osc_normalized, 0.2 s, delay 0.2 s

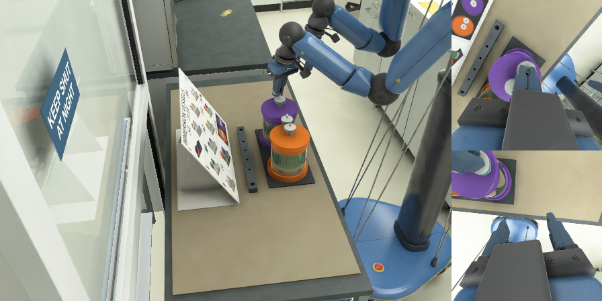R 403 -158 219, 32 8 -94, 27 -96 1, 70. L 499 -60 207, 11 -22 -97, -90 -43 -1, 6. Base. Camera 766 1216 1026, -4 -77 -64, -99 10 -5

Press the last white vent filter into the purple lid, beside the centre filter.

[0.000, 0.000, 0.000, 0.000, 0.000, 0.000, -0.48, 0.001, -0.003, -0.021, 0.000, 0.000, 0.000, 0.99, 0.000, 0.000, 0.000]
